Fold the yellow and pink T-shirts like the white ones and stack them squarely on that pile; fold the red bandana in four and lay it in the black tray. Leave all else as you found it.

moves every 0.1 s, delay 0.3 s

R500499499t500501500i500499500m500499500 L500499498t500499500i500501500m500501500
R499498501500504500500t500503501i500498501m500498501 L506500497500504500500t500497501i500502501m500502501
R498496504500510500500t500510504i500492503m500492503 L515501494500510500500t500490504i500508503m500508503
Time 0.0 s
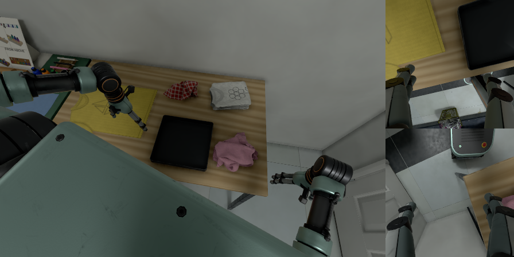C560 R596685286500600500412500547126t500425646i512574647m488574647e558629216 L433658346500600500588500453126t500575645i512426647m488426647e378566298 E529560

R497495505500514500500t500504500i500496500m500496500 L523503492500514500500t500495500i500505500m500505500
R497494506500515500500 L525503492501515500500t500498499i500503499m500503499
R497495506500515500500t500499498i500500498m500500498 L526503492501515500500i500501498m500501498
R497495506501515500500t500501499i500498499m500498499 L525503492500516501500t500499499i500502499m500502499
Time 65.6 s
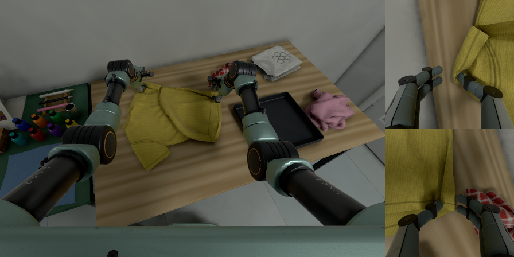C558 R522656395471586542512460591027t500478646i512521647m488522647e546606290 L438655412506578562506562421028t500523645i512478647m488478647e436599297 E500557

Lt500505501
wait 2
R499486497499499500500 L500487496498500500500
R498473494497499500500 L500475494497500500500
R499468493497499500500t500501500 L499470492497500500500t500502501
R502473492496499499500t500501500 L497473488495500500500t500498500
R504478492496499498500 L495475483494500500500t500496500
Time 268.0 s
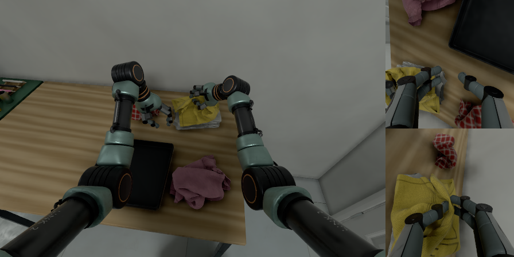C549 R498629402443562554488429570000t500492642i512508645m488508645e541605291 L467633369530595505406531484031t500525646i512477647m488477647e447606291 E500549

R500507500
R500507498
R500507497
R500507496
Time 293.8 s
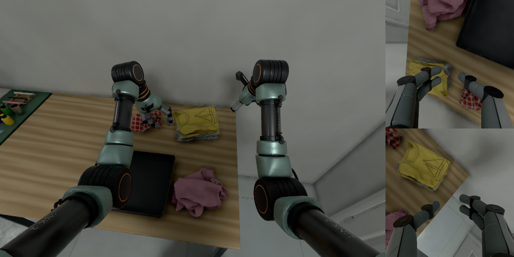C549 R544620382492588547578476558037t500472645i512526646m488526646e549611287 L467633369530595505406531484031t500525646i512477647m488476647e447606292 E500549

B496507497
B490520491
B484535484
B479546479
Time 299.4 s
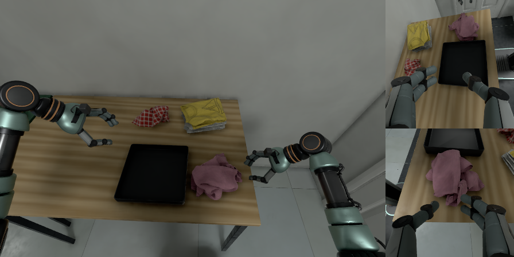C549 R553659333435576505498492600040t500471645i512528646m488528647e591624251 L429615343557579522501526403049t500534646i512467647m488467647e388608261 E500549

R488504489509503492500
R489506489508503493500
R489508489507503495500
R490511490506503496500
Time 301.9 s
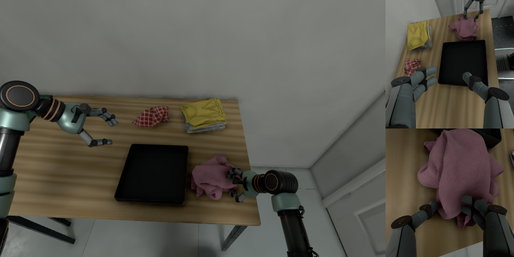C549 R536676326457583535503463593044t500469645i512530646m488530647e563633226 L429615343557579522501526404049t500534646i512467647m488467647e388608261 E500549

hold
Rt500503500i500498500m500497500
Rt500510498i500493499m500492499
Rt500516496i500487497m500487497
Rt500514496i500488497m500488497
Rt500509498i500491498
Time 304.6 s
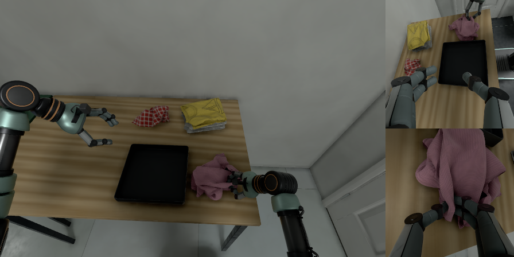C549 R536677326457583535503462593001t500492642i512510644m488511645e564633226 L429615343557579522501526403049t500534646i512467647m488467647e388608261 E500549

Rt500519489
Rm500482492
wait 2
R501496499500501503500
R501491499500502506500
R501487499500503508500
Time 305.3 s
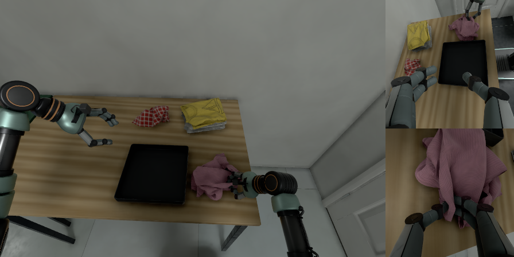C549 R537678326457583535503462593001t500492642i512510645m488510645e564633226 L429615343557579522501526403049t500534646i512467647m488467647e388608261 E500549

R500485499500502508500
R500484498500502507500
R500483498499501507500t500520489
R500482499499501507500i500483492
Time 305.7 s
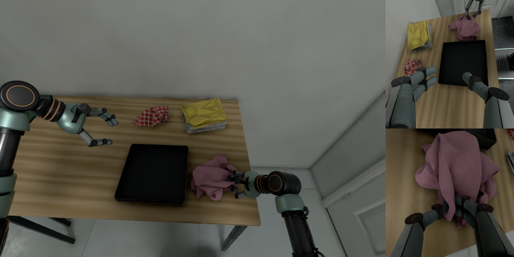C549 R537675326453580536508463593000t500492642i512510645m488510645e568633225 L429615343557579522501526403049t500534646i512467647m488467647e388608261 E500549

R501481500500501507500
R501480499499500507500
R501479498499500507500
R500478499499500506500
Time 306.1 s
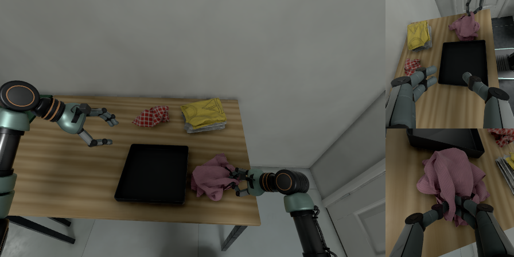C549 R536668326446576536513465593000t500493643i512510645m488510645e574632225 L429615343557579522501526404049t500534646i512467647m488467647e388608261 E500549

R499478499499500506500
R499475500499499506500
R500473499499499505500
R499471499499498505500
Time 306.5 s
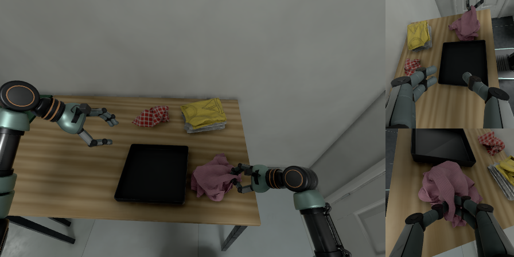C549 R536660325439571536517468593000t500493643i512510645m488510645e580630226 L429615343557579522501526403049t500534646i512467647m488467647e388608261 E500549

R499471499498498505500
R499469499498498504500
R498468499498498504500
R497467499498498504500
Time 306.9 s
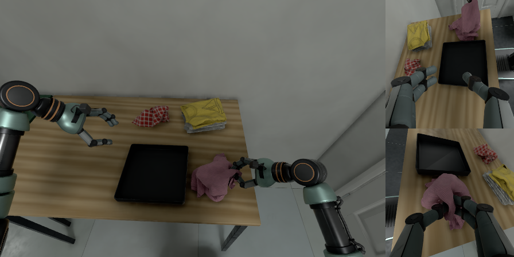C549 R535649325433567533518471594000t500493643i512510645m488510645e587628229 L429615343557579522501526403049t500534646i512467647m488467647e388608261 E500549

R498468499498498504500
R498468499499498503500
R498468499498497503500
R498467499498497502500
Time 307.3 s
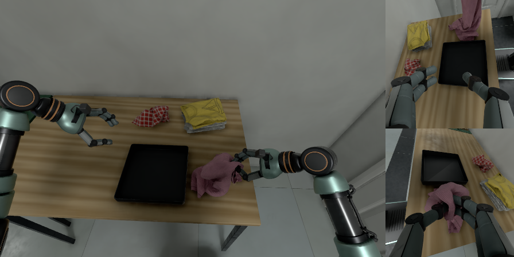C549 R534635325429564529517475595000t500493643i512509645m488510645e593626235 L429615343557579522501526403049t500534646i512467647m488467647e388608261 E500549

R497467499498497502500
R497467499498497502500
R497468499498497502500
R497467498498497501500
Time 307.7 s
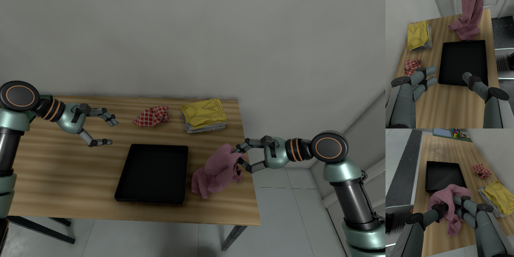C549 R533624325426562526515478596000t500492643i512509645m488510645e597623243 L429615343557579522501526404049t500534646i512467647m488467647e388608261 E500549

R496467498498497500500
R496465498498497500500
R496466499498497500500
R496465498498497500500
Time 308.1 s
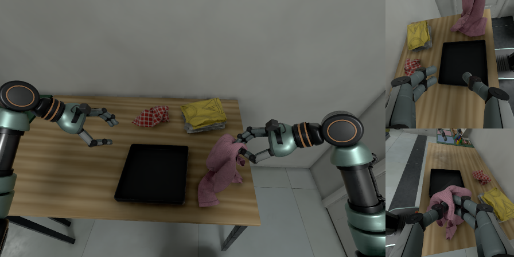C549 R532609325423561520511481598000t500492643i512509645m488510645e598620252 L429615343557579522501526403049t500534646i512467647m488467647e388608261 E500549

R496465498498498500500
R496465498499498499500m500482492
R496468498499497498500
R497479498499498499500
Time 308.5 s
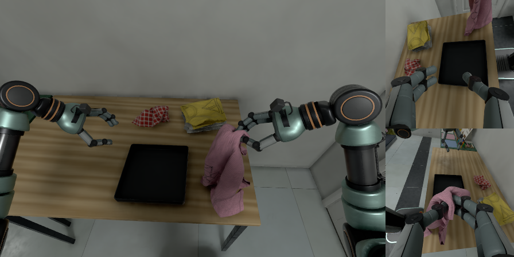C549 R530595324423562515506484599000t500492643i512509645m488510645e595616265 L429615343557579522501526403049t500534646i512467647m488467647e388608261 E500549

R499492499i500483492
hold
Rt500521488
hold
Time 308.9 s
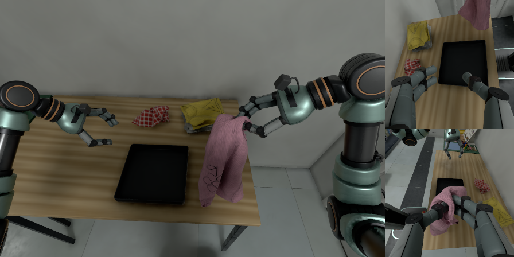C549 R529583324424564512503486599000t500492643i512509645m488510645e590612277 L429615343557579522501526403049t500534646i512467647m488467647e388608261 E500549

R500499499
hold
hold
hold
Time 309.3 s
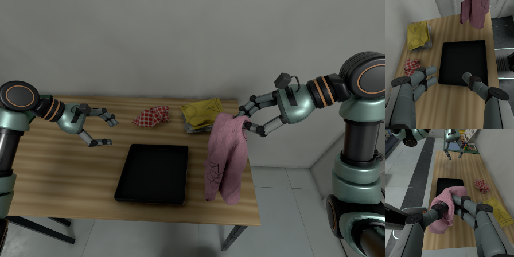C549 R528582324424564512503486599000t500492643i512509645m488510645e590612277 L429615343557579522501526404049t500534646i512467647m488467647e388608261 E500549

hold
hold
hold
hold
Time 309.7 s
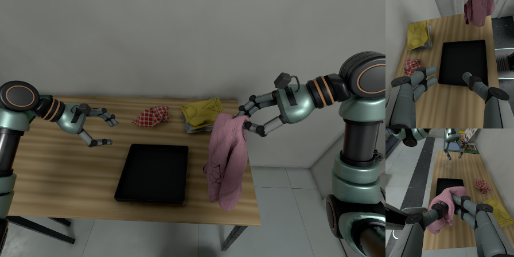C549 R528582324424564512503486599000t500492643i512509645m488510645e590612277 L429615343557579522501526403049t500534646i512467647m488467647e388608261 E500549

hold
hold
hold
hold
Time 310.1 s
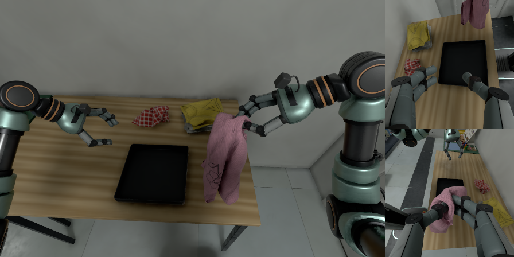C549 R528582324424564512503486599000t500492643i512509645m488510645e590612277 L429615343557579522501526403049t500534646i512467647m488467647e388608261 E500549

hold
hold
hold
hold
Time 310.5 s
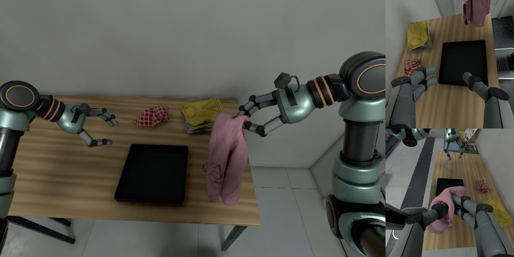C549 R528582324424564512503486599000t500492643i512509645m488510645e590612277 L429615343557579522501526403049t500534646i512467647m488467647e388608261 E500549

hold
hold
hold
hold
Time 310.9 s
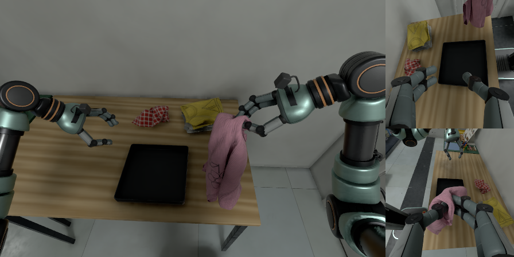C549 R528582324424564512503486599000t500492643i512509645m488510645e590612277 L429615343557579522501526403049t500534646i512467647m488467647e388608261 E500549

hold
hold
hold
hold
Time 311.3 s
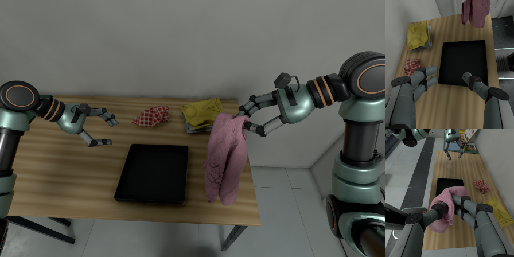C549 R528582324424564512503486599000t500492643i512509645m488510645e590612277 L429615343557579522501526403049t500534646i512467647m488467647e388608261 E500549

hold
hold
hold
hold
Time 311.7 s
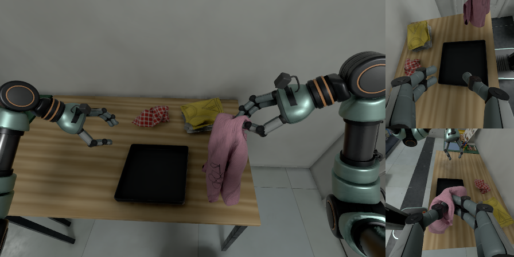C549 R528582324424564512503486599000t500492643i512509645m488510645e590612277 L429615343557579522501526403049t500534646i512467647m488467647e388608261 E500549

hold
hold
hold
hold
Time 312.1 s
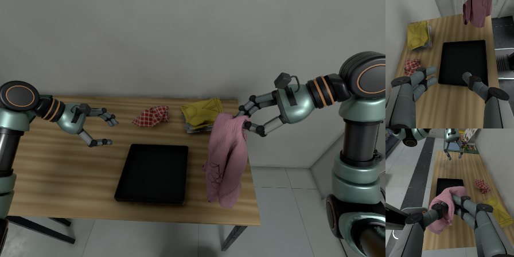C549 R528582324424564512503486599000t500492643i512509645m488510645e590612277 L429615343557579522501526403049t500534646i512467647m488467647e388608261 E500549

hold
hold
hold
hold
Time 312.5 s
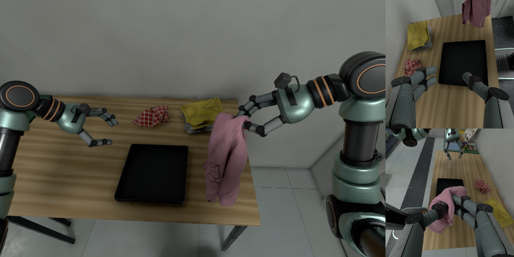C549 R528582324424564512503486599000t500492643i512509645m488510645e590612277 L429615343557579522501526403049t500534646i512467647m488467647e388608261 E500549

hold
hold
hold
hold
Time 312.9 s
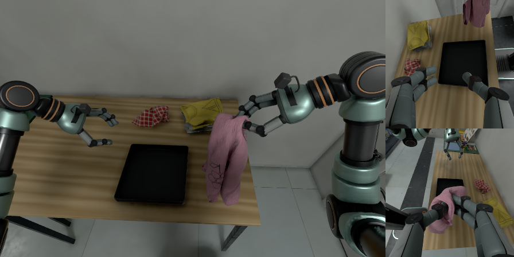C549 R528582324424564512503486599000t500492643i512509645m488510645e590612277 L429615343557579522501526403049t500534646i512467647m488467647e388608261 E500549

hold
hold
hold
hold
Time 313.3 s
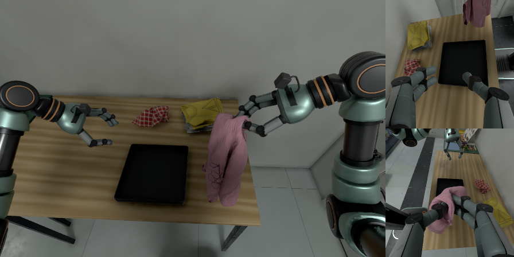C549 R528582324424564512503486599000t500492643i512509645m488510645e590612277 L429615343557579522501526403049t500534646i512467647m488467647e388608261 E500549

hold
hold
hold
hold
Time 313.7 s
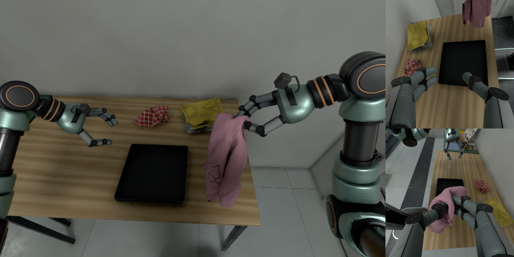C549 R528582324424564512503486599000t500492643i512509645m488510645e590612277 L429615343557579522501526403049t500534646i512467647m488467647e388608261 E500549

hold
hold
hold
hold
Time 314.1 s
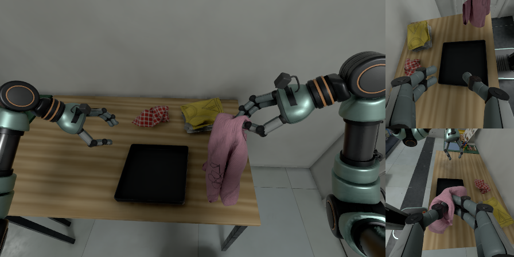C549 R528582324424564512503486599000t500492643i512509645m488510645e590612277 L429615343557579522501526403049t500534646i512467647m488467647e388608261 E500549

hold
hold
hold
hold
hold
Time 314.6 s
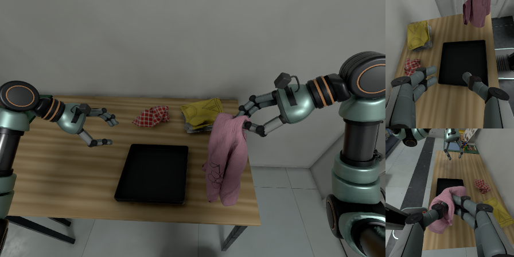C549 R528582324424564512503486599000t500492643i512509645m488510645e590612277 L429615343557579522501526403049t500534646i512467647m488467647e388608261 E500549

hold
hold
R501497498 L500497499
R501492498e499493501 L500492499e502494503
R501486499e498487500 L500486499e503487502
